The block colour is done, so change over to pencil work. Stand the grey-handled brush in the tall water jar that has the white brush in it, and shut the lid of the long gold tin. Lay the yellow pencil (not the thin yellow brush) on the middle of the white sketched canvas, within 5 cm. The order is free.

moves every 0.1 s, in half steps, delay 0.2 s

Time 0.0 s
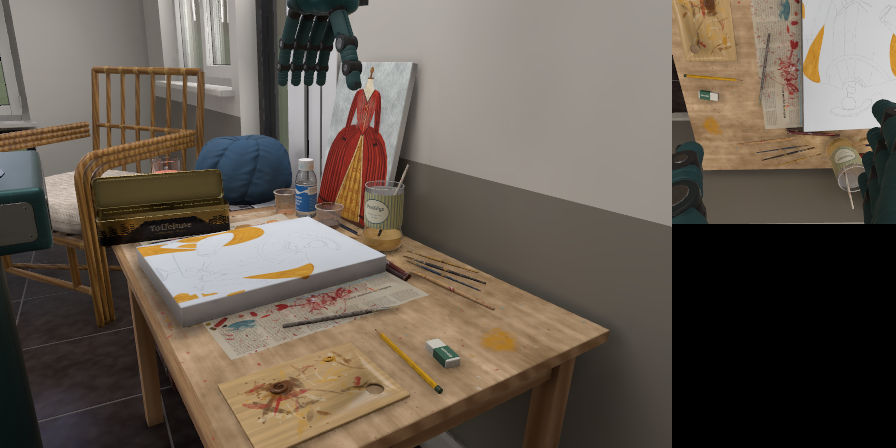C518 R495502436500600500448500586126t500424645i535574647m512574647r488574647l465574647

hold
Ri500503499l500503499
Ri500511495l500511495
Ri500517491l500517491
Ri500519489l500519489
Ri500514491l500514491
Ri500512491l500512491
Ri500509493l500509493
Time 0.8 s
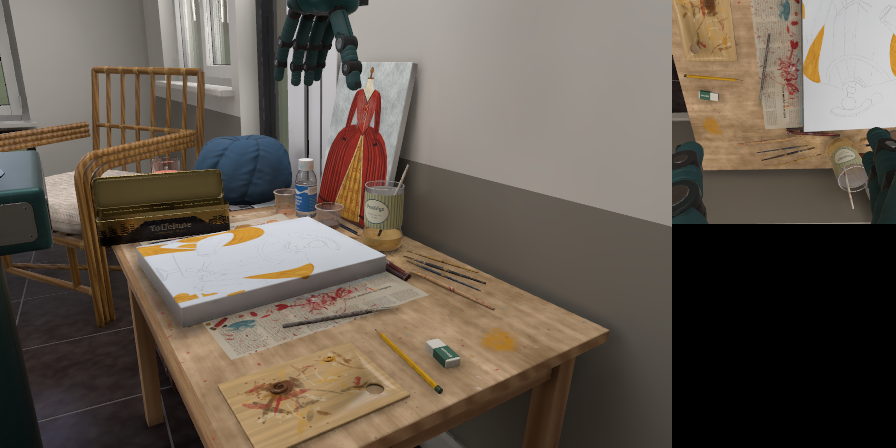C518 R495502436500600500448500586126t500424645i535591638m512574647r488574647l465591638

hold
Ri500504497l500504497
R490504511t500504500m500496500r500496500
R471512528500502500500t500507500m500493500r500493500
R448520551500504500500t500510500m500490500r500490500
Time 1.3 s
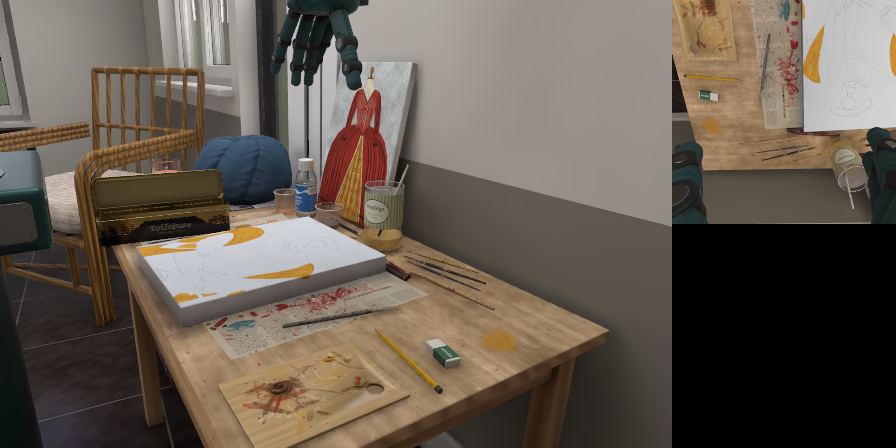C518 R495502436500600500448500586126t500424644i535602629m512574647r488574647l465602629

R430526568500504500500t500511500m500490500r500490500
R416532581500504500500t500510499m500490499r500490499
R408534589500504500500t500508499m500489499r500489499
R405536591t500507500m500490500r500490500
R406536590501502502500t500506500m500496500r500496500
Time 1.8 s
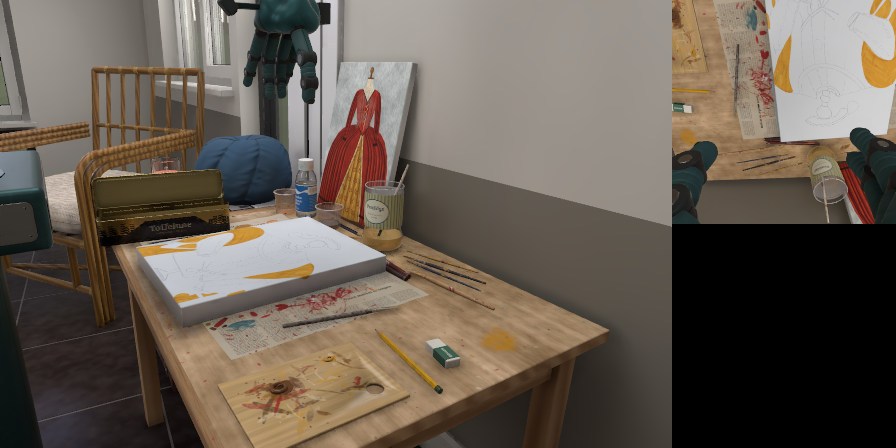C518 R479508452500600500451501587103t500437645i535603629m512558647r488558647l465603629

R408536589t500507499m500496500r500496500
R409534591t500503500m500499500r500499500
R407536592t500503500i500498502m500492500r500492500l500498502
R408534589t500499500i500500499m500499500r500499500l500500499
R406536588t500502500
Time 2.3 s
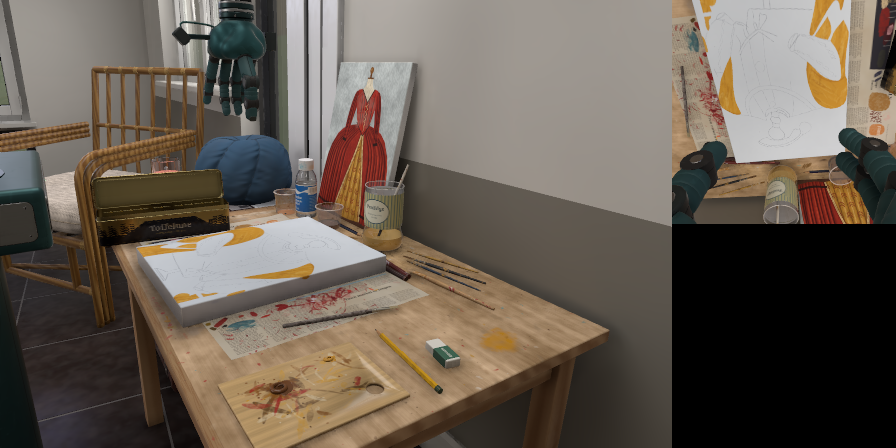C518 R454518476500600499452501588089t500444645i535603629m512551646r488551646l465603629

R408536589t500504500i500500499m500499500r500499500l500500499
R409536591i500504497m500501500r500501500l500504497
R409534591i500504496m500501500r500501500l500504496
R406534590502502499500
R406536590i500501499l500501499
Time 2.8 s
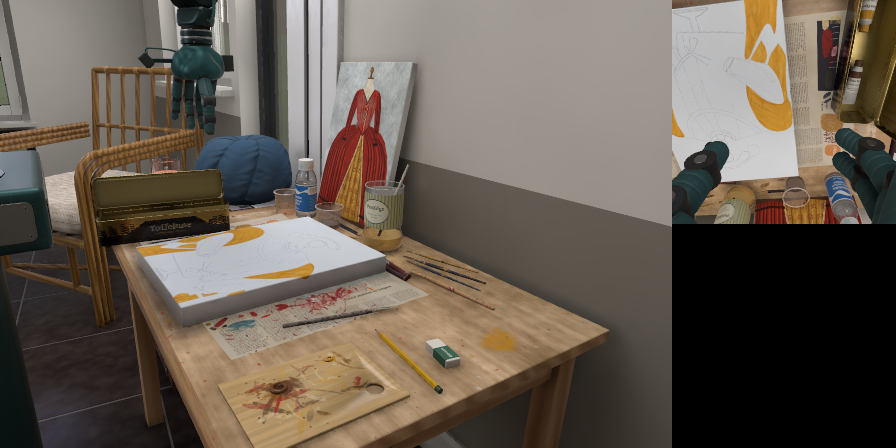C518 R430527500500600499452501588084t500446645i535601631m512548647r488548647l465601631

R408540589501504502500
R412544587501504502500
R415554584503506501500
R421564574502506499500
R442570556
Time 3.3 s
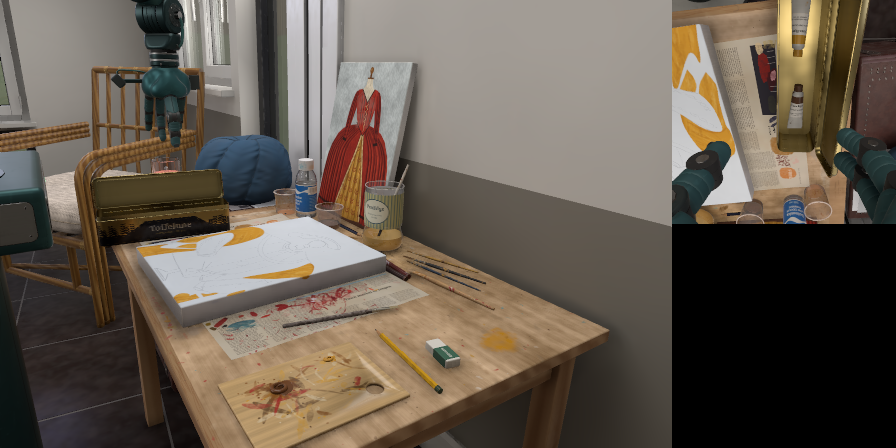C518 R406538523500600499455501589084t500447645i535603629m512550647r488550647l465603629

R465568535501502502500
R487548515
R495522504
R500504500502500499500
hold
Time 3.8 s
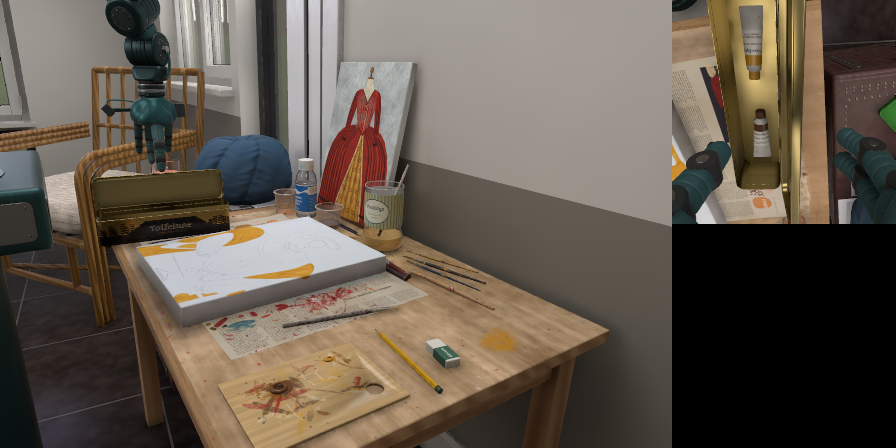C518 R395553533500600499458500591084t500447645i535603629m512550647r488550647l465603629

hold
R500514500
R500538500
R504554494
R508558483
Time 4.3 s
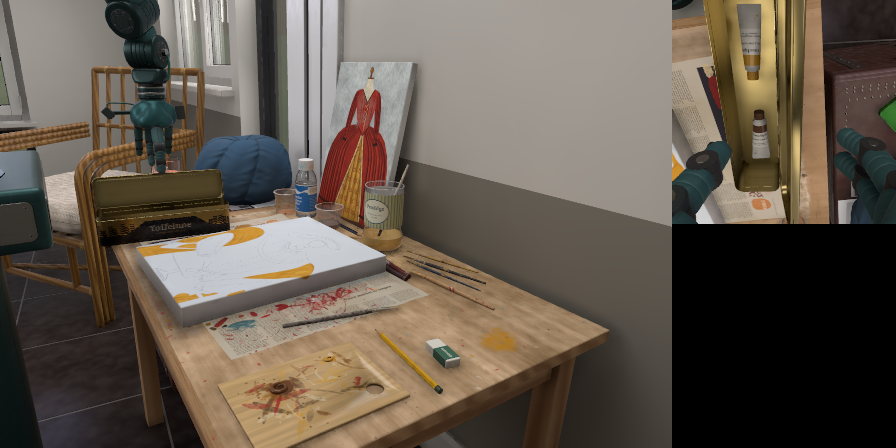C518 R395555534500600500458500591084t500447645i535603629m512550647r488550647l465603629

R516542467
R522518451
R527500442
R528494439
R529498437
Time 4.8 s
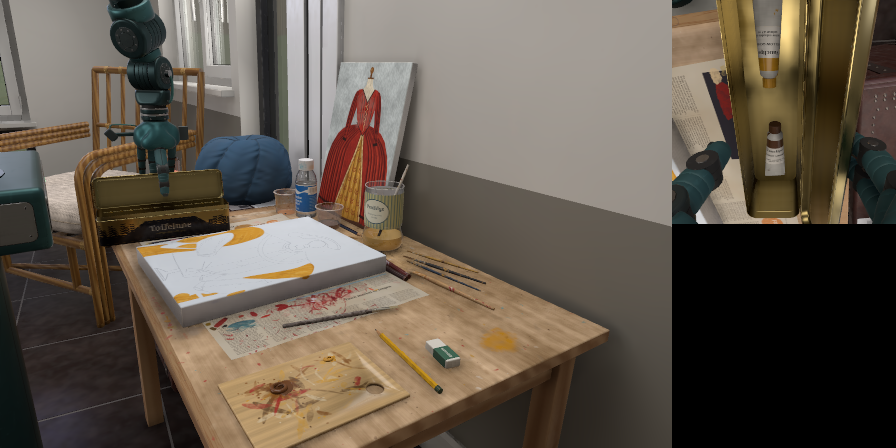C518 R398565526500600500458500591085t500447645i535603629m512550647r488550647l465603629

R528506439
R524518450
R517528464
R510526478
hold
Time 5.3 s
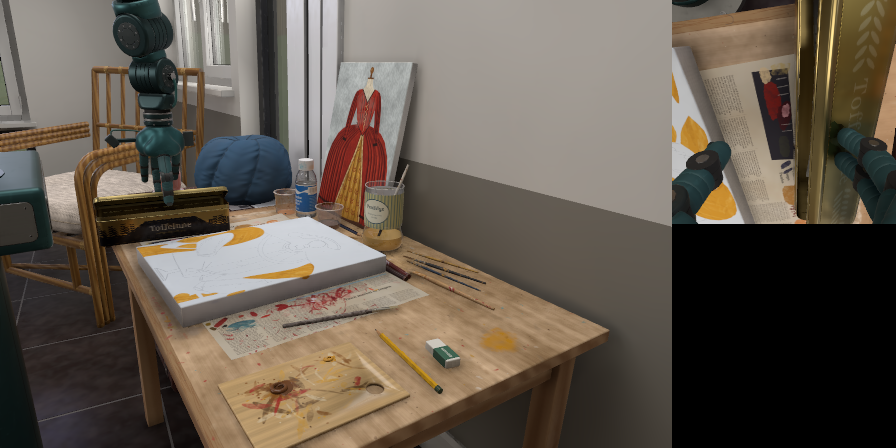C518 R405567511500600500458500591085t500447645i535603629m512550646r488550646l465603629

hold
R498500501
hold
hold
hold
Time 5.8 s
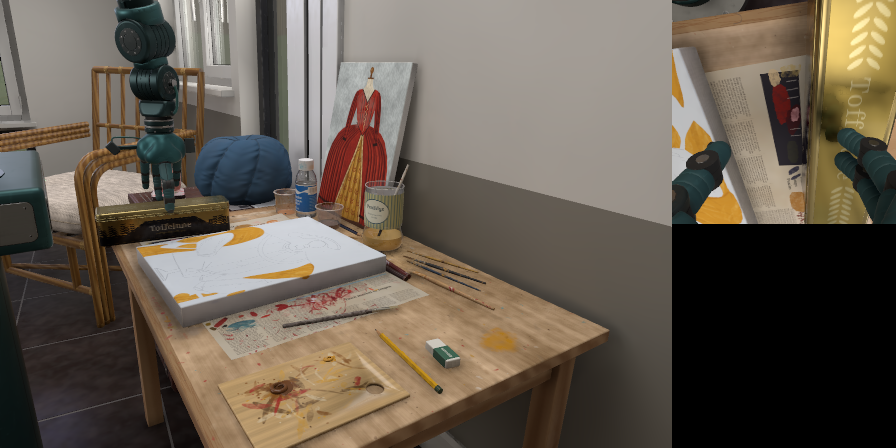C518 R406570509500600500458500591085t500447645i535603629m512550646r488550646l465603629

R500506500
R500510500
R500512500
R500512500
R499512498
R500512500
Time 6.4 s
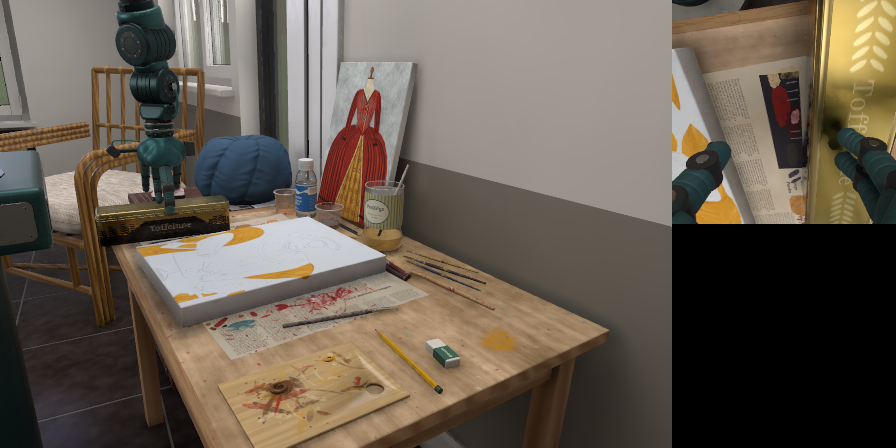C518 R406572509500600500458500591085t500447645i535603629m512550646r488550646l465603629

R500500500
hold
hold
hold
hold
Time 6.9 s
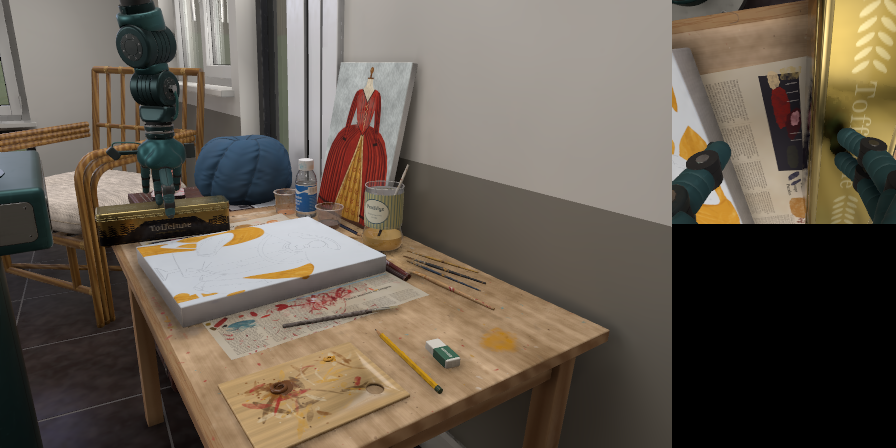C518 R406572509500600500458500591085t500447645i535603629m512550646r488550646l465603629

hold
R503482497500502500500t500502499m500498500r500498500
R509462491500508500500t500505499m500495500r500495500
R527452477500526500500t500508497m500491497r500491497
R546456462500546500500t500511493m500489492r500489492
R564472447503562501500t500509492m500488488r500489488
R573492439503570501500t500507492m500490487r500490487
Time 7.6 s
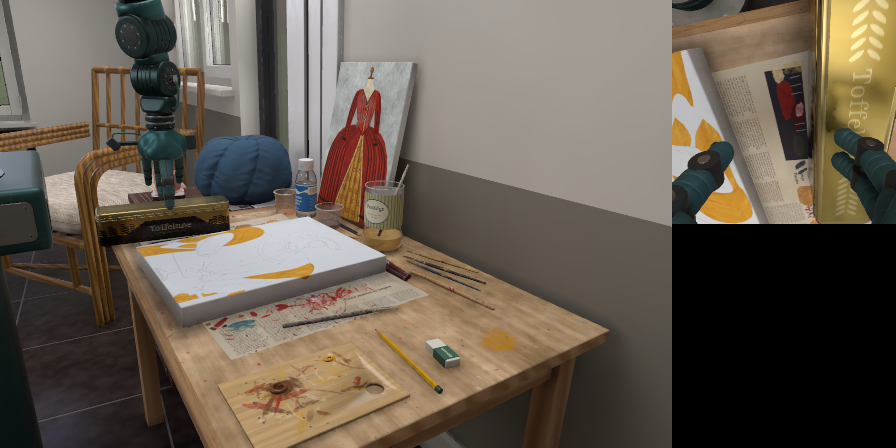C518 R408566507500600500466500594077t500451644i535603629m512546646r488546646l465603629

R575506438502574499500t500507490m500490491r500490491
R575508438500574500500t500509490m500490495r500490495
R573510437500574500500t500509492m500490498r500490498
R574510434502574499500t500507496m500495500r500495500
R571508433501574497500t500505499m500495500r500495500
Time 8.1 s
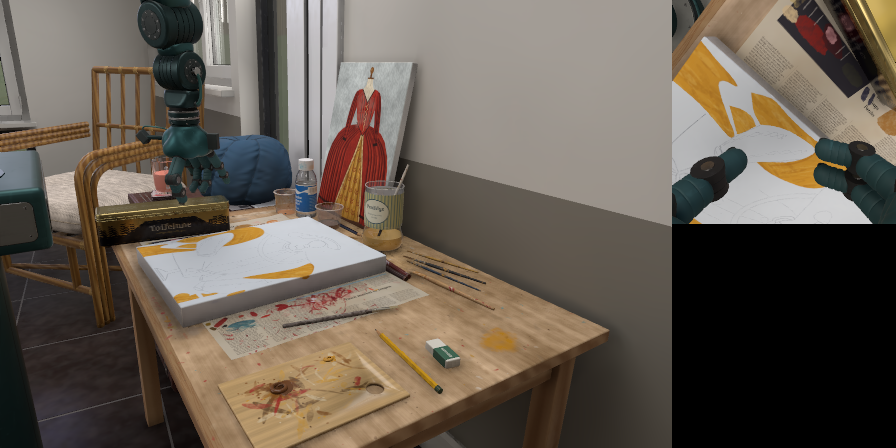C518 R427564492501600502527498596046t500464633i535603629m512528631r488529631l465603629

R568508432501574497500t500505501m500496500r500495500
R565508429501574497500t500505501r500496500
R560510429501574497500t500507501
R561508425501576497500t500503500i500499501l500499501
R557508426501574497500t500505499i500496504m500497499r500497499l500496504
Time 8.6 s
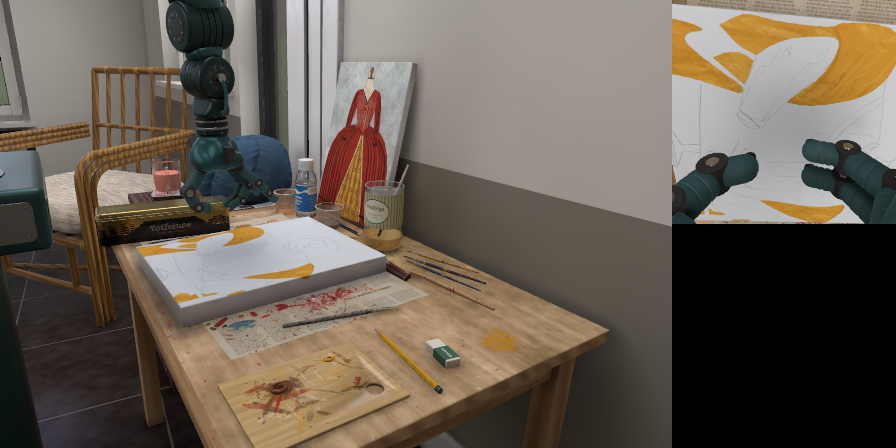C518 R445566474503600502582496558029t500473628i535603629m512520630r488520631l465603629

R555508423499574498500t500502500i500500499m500499500r500499500l500500499
R553510422499574498500t500501500i500501499l500501499
R549510419499574498500t500503499i500499501m500498499r500498499l500499501
R548510415498574496500t500500501i500502499m500501500r500501500l500502499
R546508416498572496500t500502500
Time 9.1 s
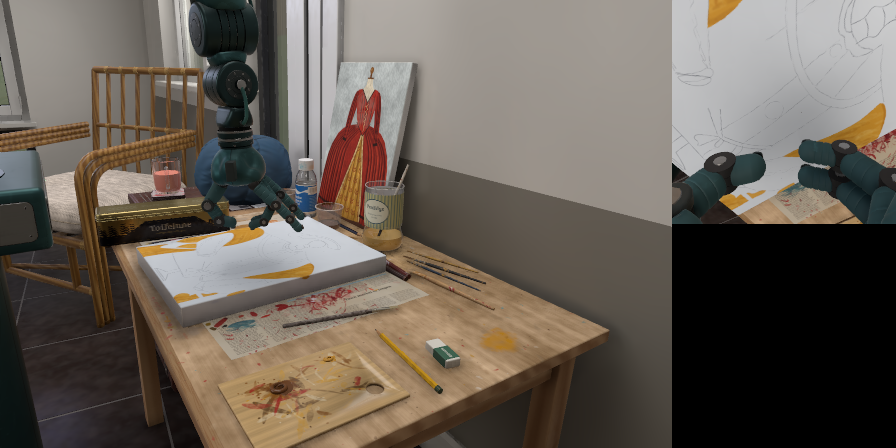C518 R460568454505600500600495493023t500477628i535601630m512518630r488518630l465601630

R545508414499574498500
R544508412499574498500t500501500m500501501
R544512412497574499500
R544528417497570499500
R537544426497562499500
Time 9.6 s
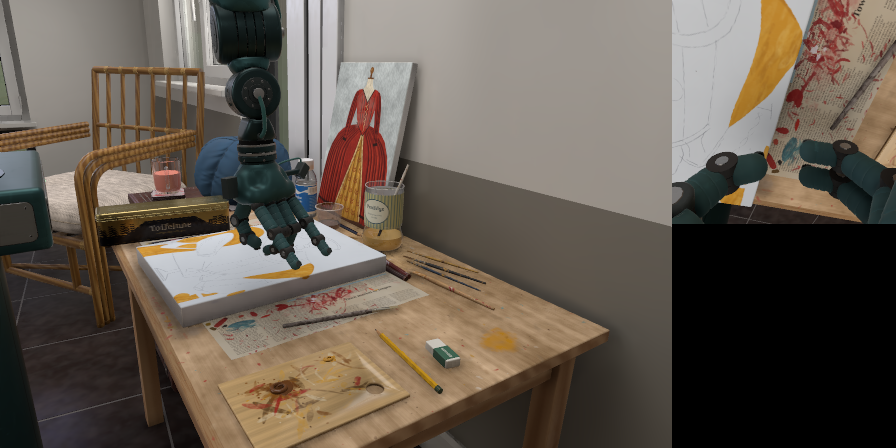C518 R472571431505600496573493432022t500478628i535602630m512519630r488519630l465602630

R525556447497544499500
R513556475499522498500
R505536491499508498500
R502512499
hold
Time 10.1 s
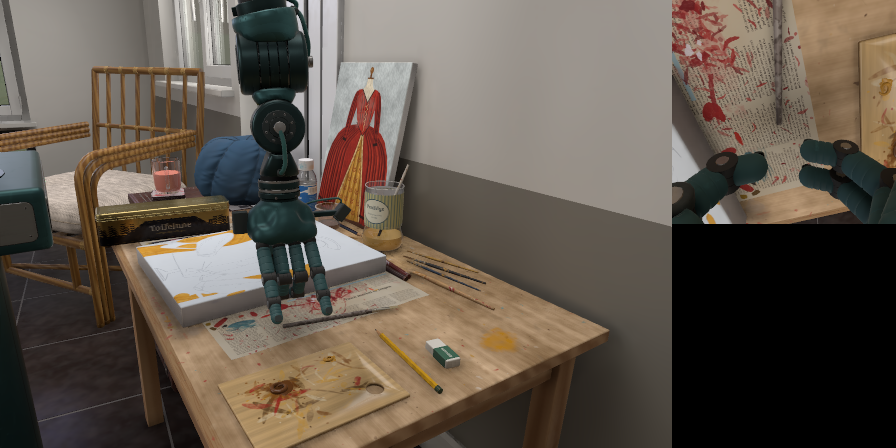C518 R480582415502600492534492406022t500478628i535602630m512519631r488519630l465602630

hold
R514512507500498500500
R528524514
R529540516
R520548511
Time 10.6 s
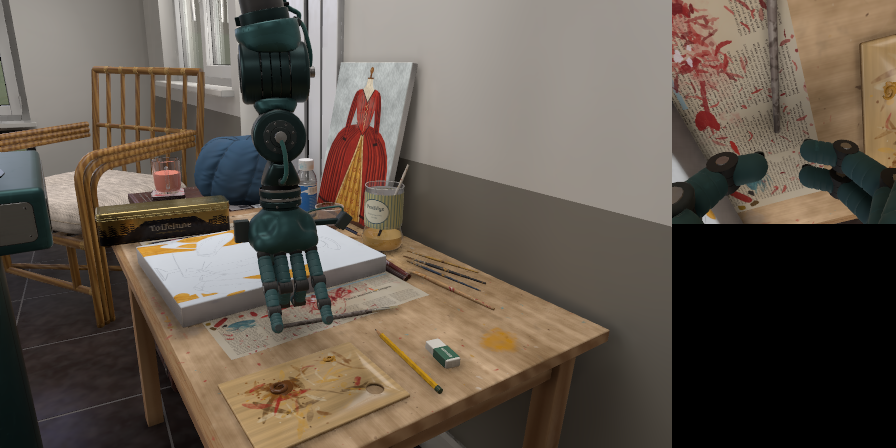C518 R482584416503600492533491406022t500478628i535602630m512519631r488519630l465602630

R511544504
R504532500
R500518500
hold
hold
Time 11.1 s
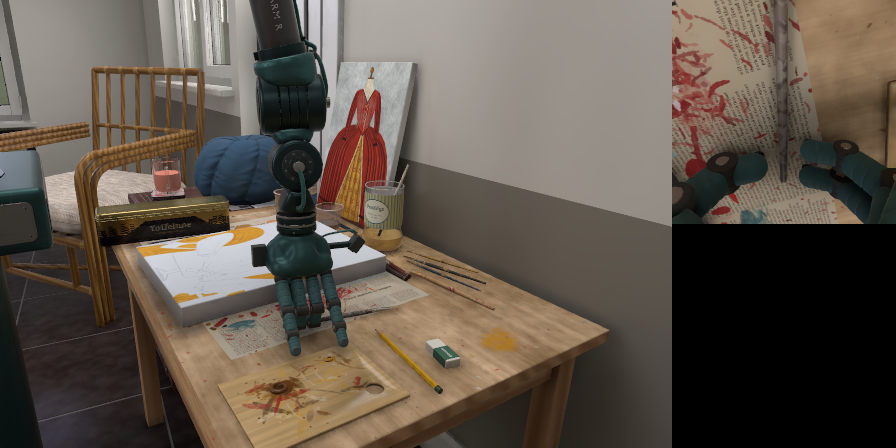C518 R486595418503600492534491406022t500478628i535602630m512519631r488519630l465602630

hold
Rt500503501m500496500r500497501
Rt500505501m500495500r500496501
Rm500495500r500495500
Rt500504500m500495500r500495500
Rt500504500m500495500r500494500
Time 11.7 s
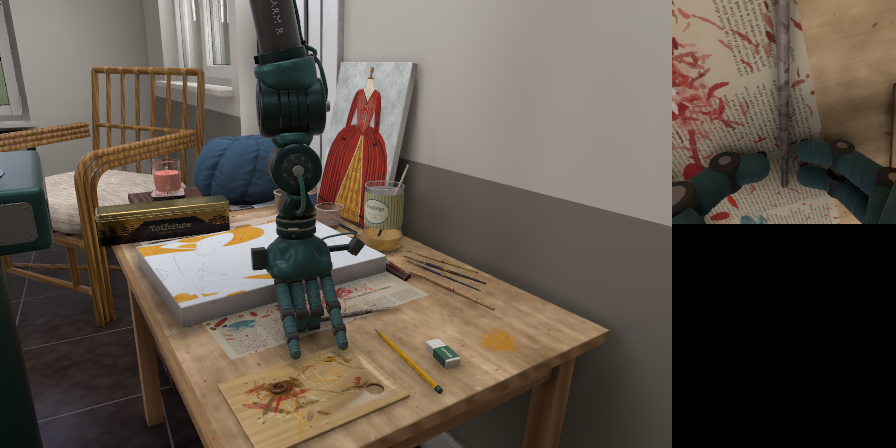C518 R486595418503600492534492406017t500481628i535602630m512516631r488516631l465602630

Rm500495500r500495500
Rt500504500m500495500r500495500
Rt500504500m500495500r500494500
Rt500504500m500495500r500495500
Rt500505500m500495500r500494500
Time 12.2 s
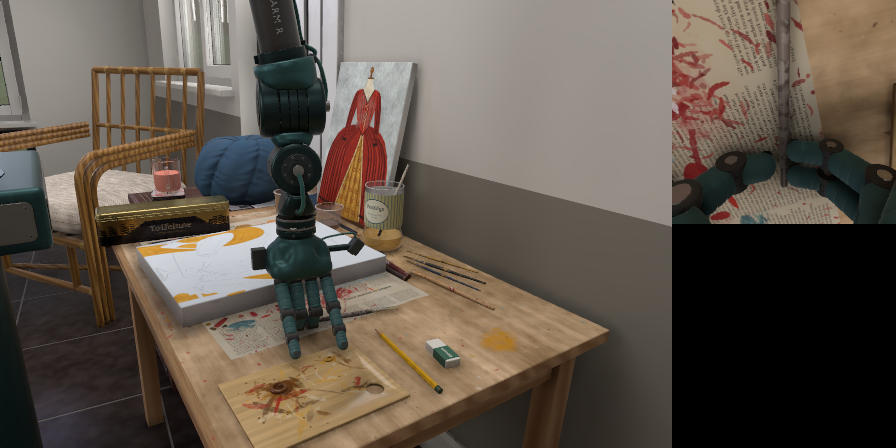C518 R486595418503600492534492406006t500484629i535602630m512509631r488509631l465602630

Rt500505500m500495500r500494500
Rt500501499m500499499r500499499
Rt500504498i500499500m500496498r500497498l500499500
R500502500t500505497i500496503m500495497r500496497l500496503
Ri500494505l500494505
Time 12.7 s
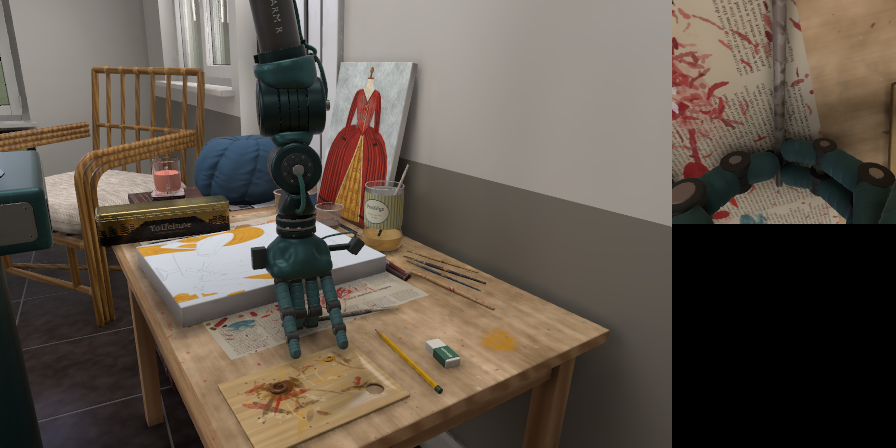C518 R486595418503600492534491406000t500487629i535602630m512506631r488505632l465602630

Ri500495504l500495504
Ri500497502m500496498l500497502
hold
hold
R500490500
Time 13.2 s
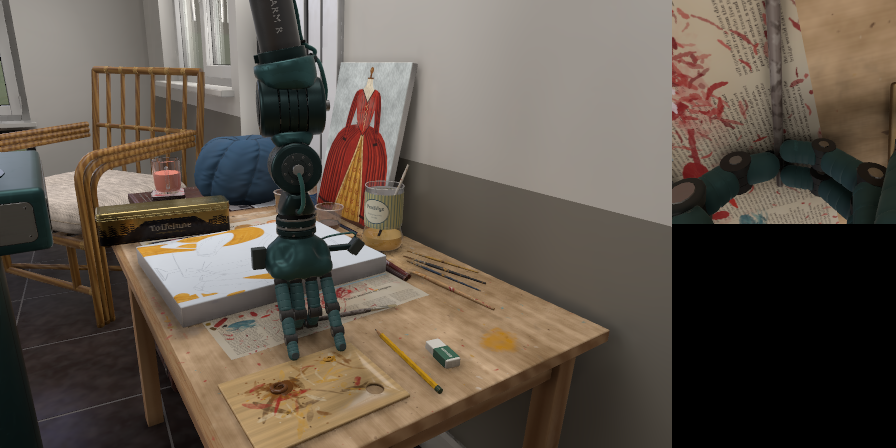C518 R486595418503600492534491406000t500487629i535592638m512505631r488505631l465592638

R501476502500498500500i500499500l500499500
R502450505501492497500
R505430515502484495500
R510416533502462486500
R516416552504442479500
